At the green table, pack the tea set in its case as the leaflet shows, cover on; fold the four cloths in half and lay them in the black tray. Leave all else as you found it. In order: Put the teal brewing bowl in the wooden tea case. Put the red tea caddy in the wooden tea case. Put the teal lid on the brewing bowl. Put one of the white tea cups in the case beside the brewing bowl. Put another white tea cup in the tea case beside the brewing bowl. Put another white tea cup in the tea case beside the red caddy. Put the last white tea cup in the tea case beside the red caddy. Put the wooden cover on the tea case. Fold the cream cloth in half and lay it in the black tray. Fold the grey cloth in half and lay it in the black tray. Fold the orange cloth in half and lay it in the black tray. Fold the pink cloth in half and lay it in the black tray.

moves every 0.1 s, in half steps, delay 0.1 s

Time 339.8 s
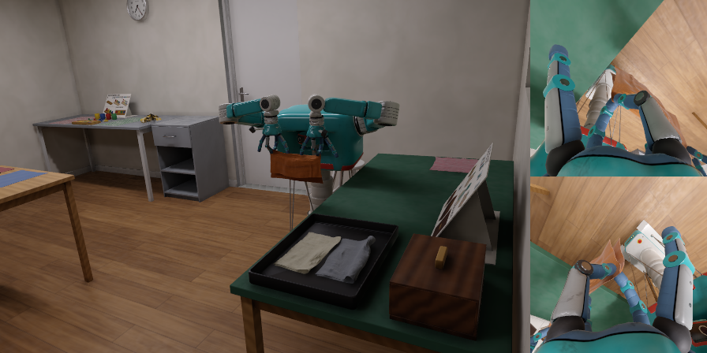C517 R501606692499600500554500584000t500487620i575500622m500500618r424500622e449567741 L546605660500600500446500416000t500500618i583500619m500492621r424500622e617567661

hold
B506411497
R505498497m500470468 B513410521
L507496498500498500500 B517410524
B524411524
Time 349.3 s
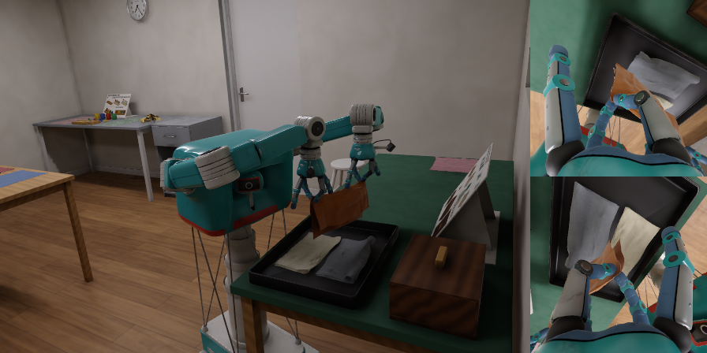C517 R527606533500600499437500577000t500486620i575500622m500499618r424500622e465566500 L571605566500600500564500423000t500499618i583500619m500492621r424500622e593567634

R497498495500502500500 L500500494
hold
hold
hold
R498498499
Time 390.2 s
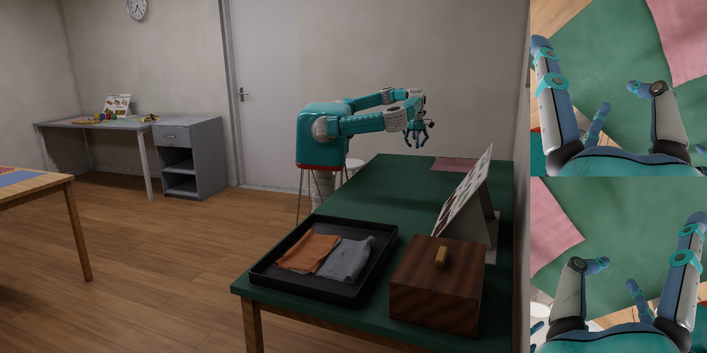C517 R672621732500600500403500526037t500475623i595500610m500525623r404500609e630577673 L687621785500600500597500474036t500525623i595500610m500475624r404500608e674575857

L499498496
hold
hold
L497494505
L498496501
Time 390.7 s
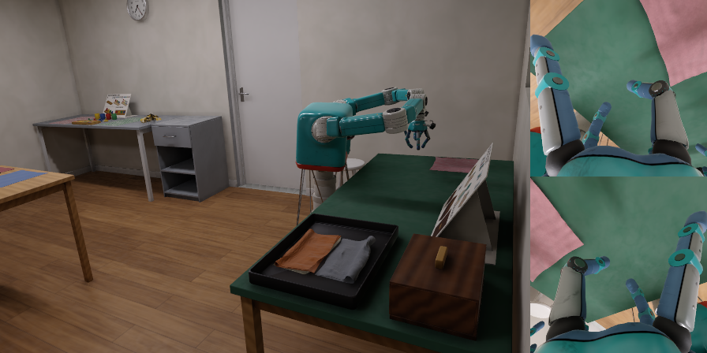C517 R673621732500600500403500525037t500475623i595500610m500525623r404500609e630577673 L687621785500600500597500475036t500525623i595500610m500475624r404500608e675575857

R501498498 L501498498 B500500500
R510502509 L514500504
R527508532500502500500 L537504524500502500500
R529514524500506500500 L548508513500506500500
R533516523501510498500 L556506506501510498500
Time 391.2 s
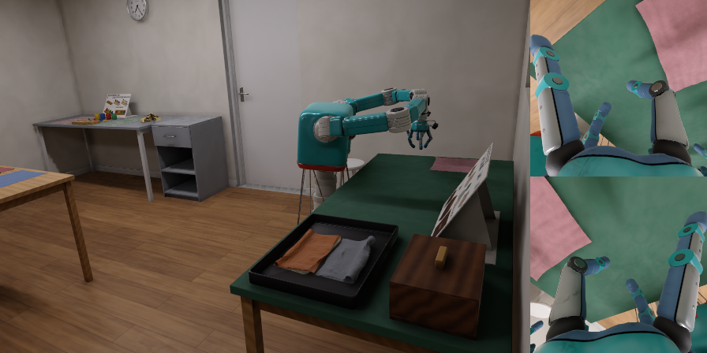C517 R677623735500600500404500527037t500475623i595500610m500525623r404500609e633578676 L693623787499600500596501473036t500525623i595500610m500475624r404500608e676575858

R545522534500510500500 L570520518500510500500
R549528533500510500500 L570526516498508499500
R547532527501510498500 L563528510499508498500
R544534522501510498500 L562532508501510498500
R544538515500510500500 L561538503501510498500
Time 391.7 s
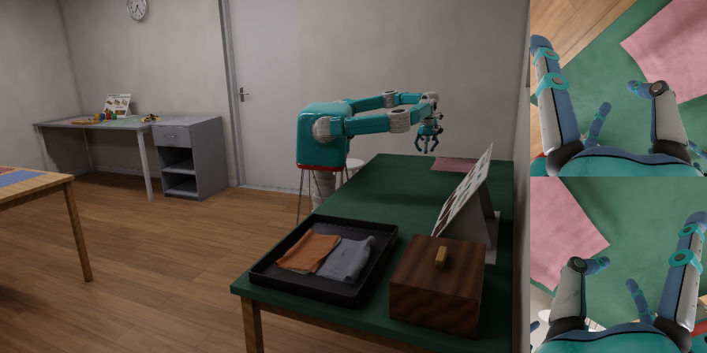C517 R689631743500600501407500536037t500475623i595500610m500525623r404500609e638581689 L711629790500600500594500465036t500525623i595500610m500475624r404500608e676580855

R544544505498512499500 L561542497501510498500
R540544496 L554544491499510498500
R536546487501506498500 L550548484498508499500
R531550483 L542552480
R524552486 L532558481501500498500
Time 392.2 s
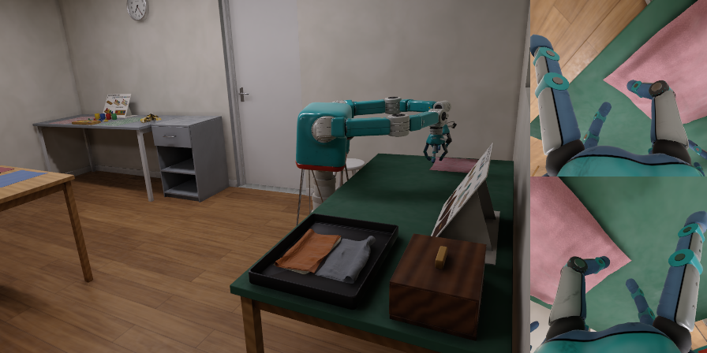C517 R701644742500600500410500544037t500475623i595500610m500525623r404500609e641588700 L726643788499600500590501457036t500525623i595500610m500475624r404500608e677587843

R512542493 L519550490
R502532499 L507538498
R498520499 L498522499
R498510499 L498512501
R498504501 L500504500
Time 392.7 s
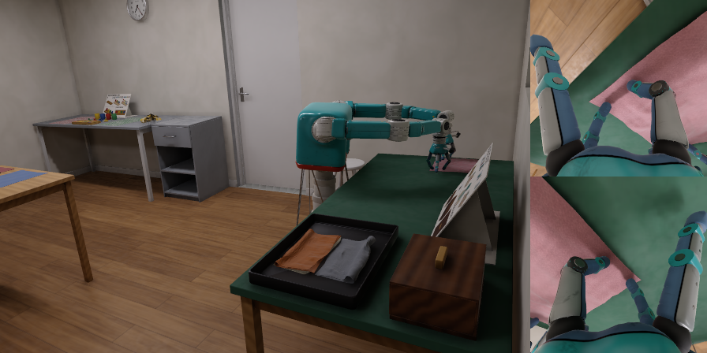C517 R703655741500600500410500544037t500475623i595500610m500525623r404500609e641594703 L730654786500600500590500457036t500525623i595500610m500475624r404500608e676594834

R498502501 L498502499
R498500499
R500502500t500501500 L498500499
hold
L498500499
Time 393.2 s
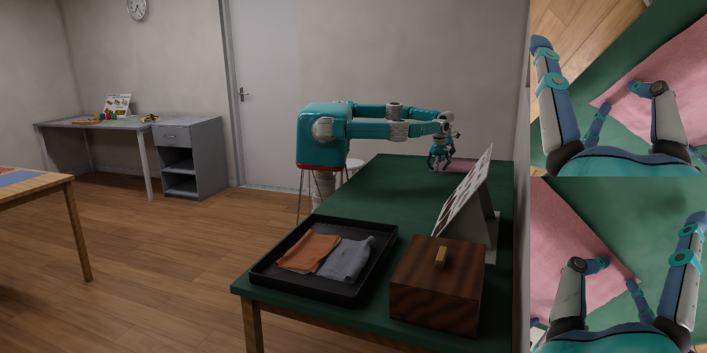C517 R703655741500600500410500544036t500475623i595500610m500525623r404500609e641595703 L730655786500600500590500457036t500525623i595500610m500475623r404500608e675594834

hold
hold
R491502504m500500501 L491500502
R482502506 L484500504m500499500
R473502508 L475500508
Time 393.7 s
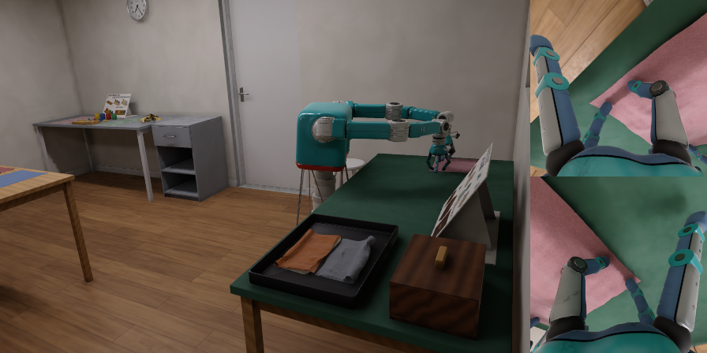C517 R702655741501600500410501544036t500473624i595500610m500523623r404500609e641594701 L729655786500600500590500457036t500526624i595500610m500477623r404500608e676594837

R466502510m500503501 L466500512
R464502511t500503499 L464500513
R464502511t500504499m500504501 L466500512t500498499
R464502511m500505501 L466500512m500497501
R464502511t500504500m500506502 L466500512
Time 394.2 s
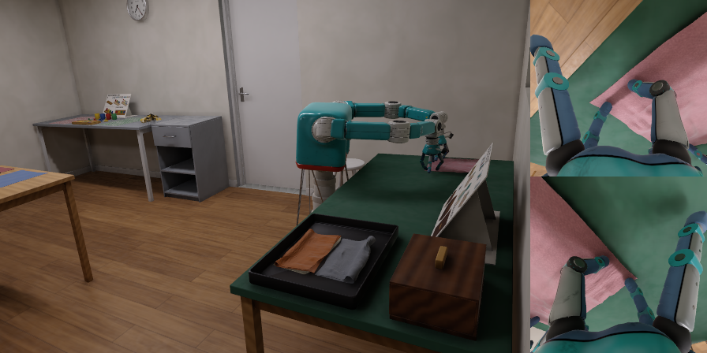C517 R695655743501600500410501544035t500474623i595500610m500522622r404500609e640594696 L721655789501600500590499457036t500526623i595500610m500477623r404500608e677594846

R466502512 L468500512t500498500m500496501
R464502511t500504499m500506502 L468500512t500498500
R464504511 L466500512
R464504511m500506502 L466500510501500502500m500495502
R464502511m500507502 L466500512
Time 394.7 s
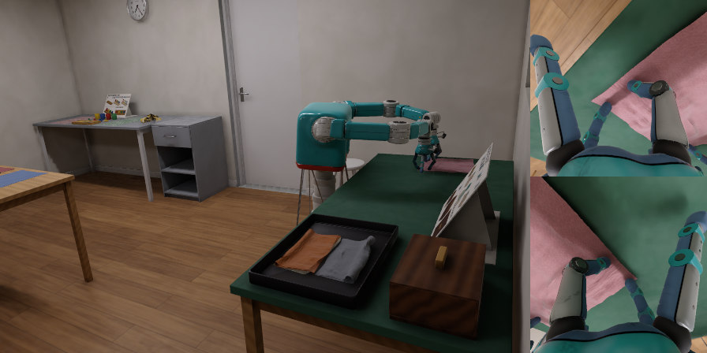C517 R686655747501600500410501544033t500476623i595500610m500522622r404500609e639594691 L712655792501600500590499457036t500525623i595500610m500476623r404500608e676593855

R464502511 L466500512
R464502511m500508503 L466502512m500496501
R464502511t500501500m500509503 L466502512
R466502510 L466502512
R466502510t500500499m500510503 L466502512
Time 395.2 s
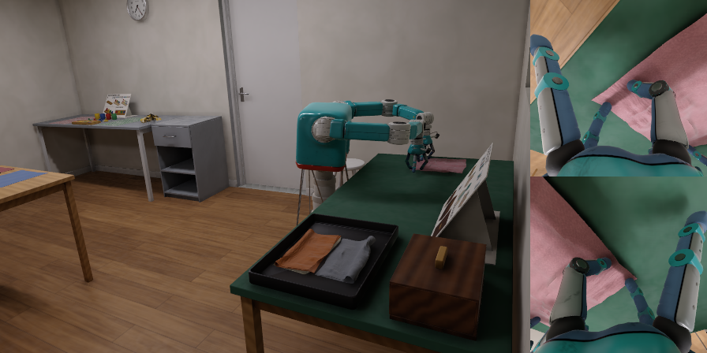C517 R678655749501600500410500544032t500477623i595500610m500523623r404500609e638594689 L705655794501600500590499457036t500525623i595500610m500476623r404500608e675593861

R471504509t500500499 L473502509t500498499
R478504507t500499500m500510503 L480502507m500495502
R484502504m500511503 L486502505
R491502502m500512503
Rt500499500m500513503
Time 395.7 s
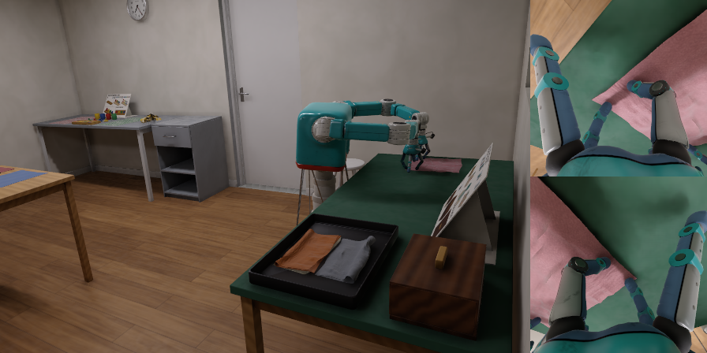C517 R673655751500600500410500544033t500476623i595500609m500522622r404500609e638595687 L700655796500600500590500457035t500525623i595500610m500477623r404500608e675592864

Rm500513503 Lt500498500
R496500501t500495501m500517503 L498498501t500503500m500489502
R496490501t500484501m500528501 L498488501t500513500m500478501
R496478501t500478500m500535499 L500476500t500520499m500472499
R507466496t500486499 L508464494500502500500t500515500m500480499
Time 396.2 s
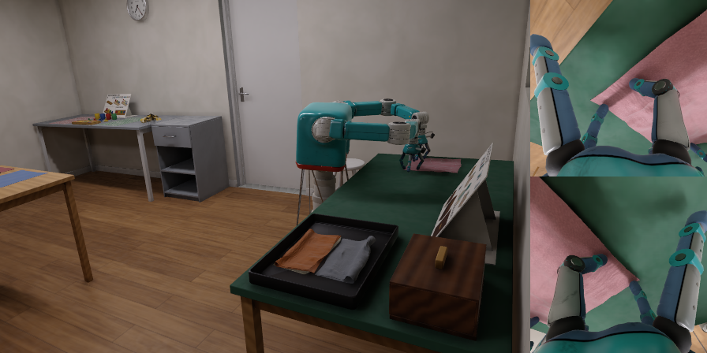C517 R673654751500600500410500544060t500466624i595500609m500539625r404500609e638594687 L699654796500600500590500457055t500532623i595500610m500464624r404500608e675592865

R520460489500504500500t500496500m500502499 L519460490500504500500t500506500m500496499
R532466481m500490500 L529468485500504500500m500505500
R541476478500504500500t500502500m500487500 L538476481500504500500
R543486476m500492500 L543484478
R543490476500502500500 L545490479499502498500m500502500
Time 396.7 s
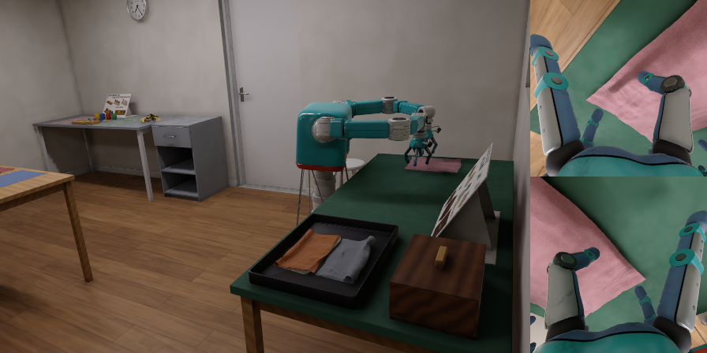C517 R681646746500600501411500546073t500458623i596500609m500544623r404500609e638590687 L707646792499600500589501454072t500542623i595500610m500457623r404500608e676589859

R543494476498504499500 L544494480499504498500
R541496476 L544496482
R534498480 L535498484
R524498486501502498500 L526496488501502498500
hold
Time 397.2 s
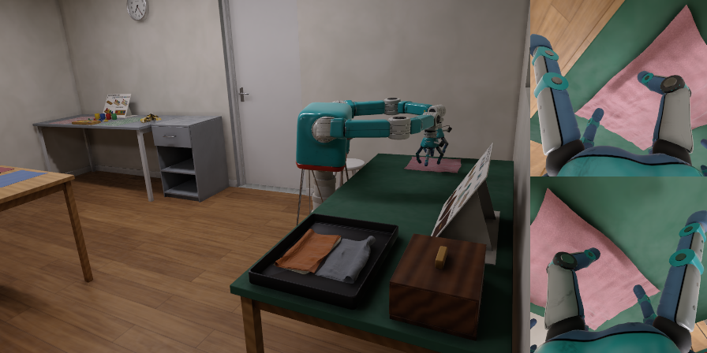C517 R693646740500600500412500548070t500459623i596500609m500542623r404500609e639589691 L719646787500600500588500452071t500542623i595500609m500458623r404500608e677589846

R502496499 L502498501500500500500
hold
R498498501
hold
R496502501 L496502501
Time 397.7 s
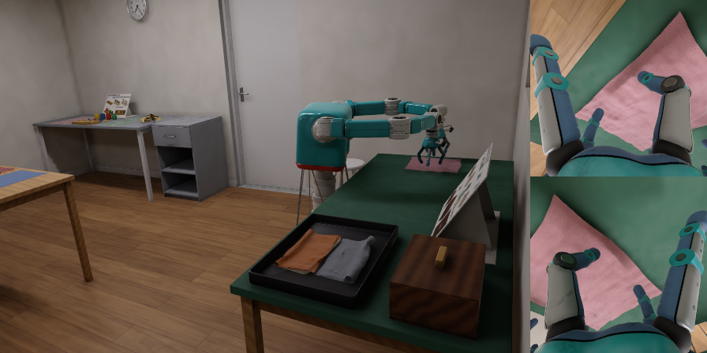C517 R693646740500600500412500548070t500459623i596500609m500542623r404500609e639589691 L720646787500600500588500452071t500542623i595500609m500458623r404500608e677589846

R495508503 L496508501
R493514504 L496514501500502500500
R493518504 L496518501
R493520504 L498520501500502500500
R495520503 L498520501
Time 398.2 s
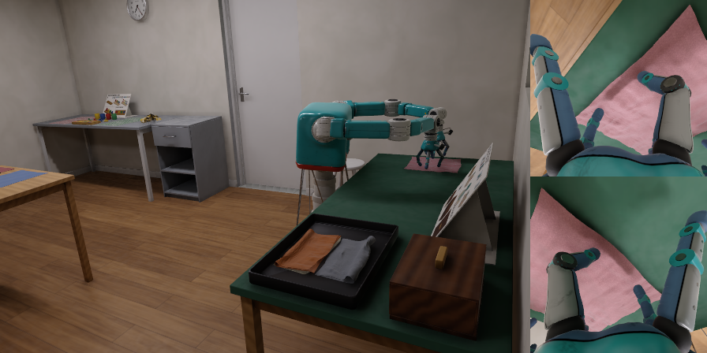C517 R692650740500600500413500548070t500459623i596500609m500542623r404500609e639591691 L719650787500600500587500451071t500542623i595500609m500458623r404500608e677591846

R498520501 L498520501
R498520501 L498518499
R498514499 L498514499
R500510500 L498510499
hold
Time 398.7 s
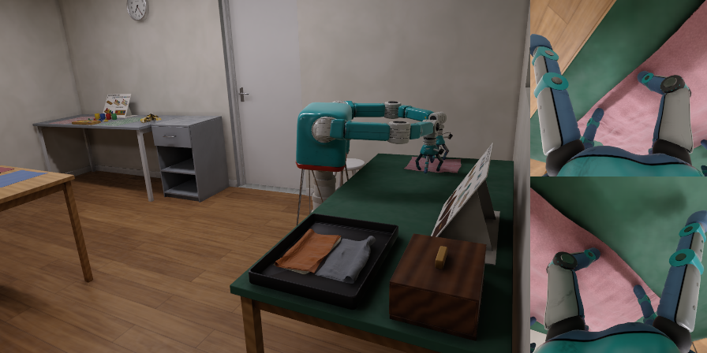C517 R692655741500600500412500548070t500459623i596500609m500542623r404500609e639594691 L719655787500600500587500451071t500542623i595500609m500458623r404500608e676594846

hold
hold
Rt500505500i501500499m500495501 Lt500495500i501500499m500505500
hold
hold
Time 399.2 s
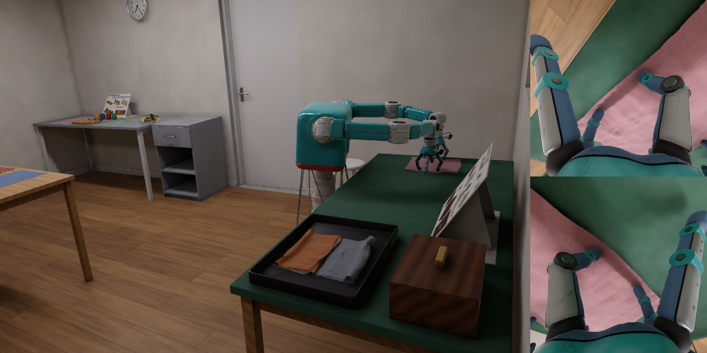C517 R692655741500600501412500548068t500460623i595500609m500542622r404500609e639594691 L719655787499600500587501451070t500541623i595500610m500458623r404500608e676594846

Rt500505500 Lt500495500
Rt500505500 Lt500495500
Rt500505500m500500501 Lt500495500m500500501
Rt500505500 Lt500495500
Rt500505500 Lt500495500
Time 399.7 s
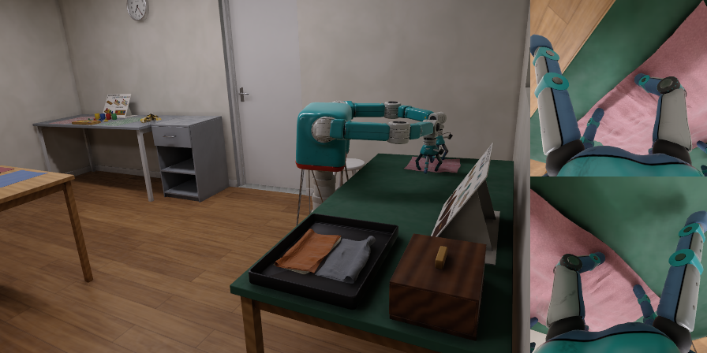C517 R692655741500600501412499548061t500467623i595500610m500542623r404500609e639594691 L719655787500600500587500451065t500537623i595500610m500458623r404500608e676594846

Rt500505500 Lt500494500
Rt500505500 Lt500494500
Rt500505500 Lt500494500
Rt500505500 Lt500493500m500501500
Rt500506500 Lt500493499
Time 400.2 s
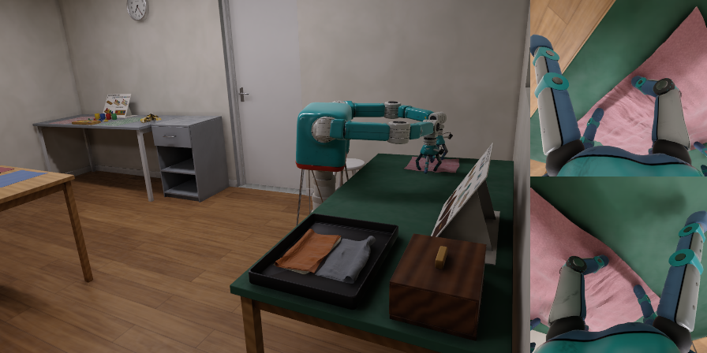C517 R692655741500600501412500548056t500473624i595500610m500542623r404500609e639594691 L719655787500600500587500451061t500532624i595500610m500458624r404500608e676594846

R498506499t500506499 Lt500495498m500505499
R498506499t500507499 Lt500492497i499500500m500511498r502500502
Rt500507499m500499500 Lt500491497i496500503m500515498r505500504
Li494500505m500514498r505500504
Rt500505500 Lt500495499i495500504m500513498r505500504
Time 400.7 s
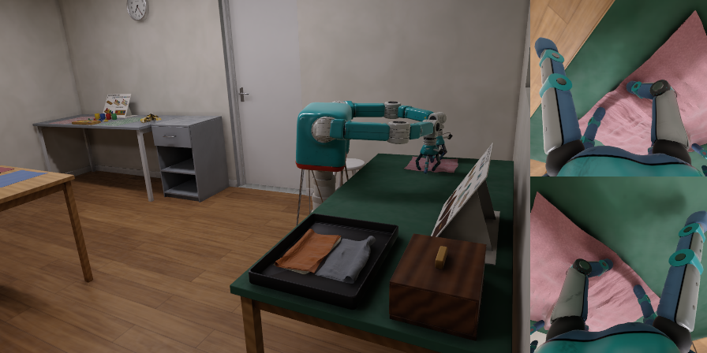C517 R692655741500600501412500548048t500481623i595500610m500542623r404500609e639594691 L719656787499600500587501451043t500521621i589500615m500465622r408500612e676594846

Rt500505500 Lt500495499i497500502m500511498r505500504
Rt500505500m500500501 Lt500495499m500509498r505500504
Rt500503498i501500499m500494500 Lt500495499i498500501m500507499r506500504
Rt500507496i499500501m500487498r504500503 Lt500496499i497500502m500505499r506500504
Rt500508496i495500504m500484498r505500504 Lt500496500i496500502m500504500
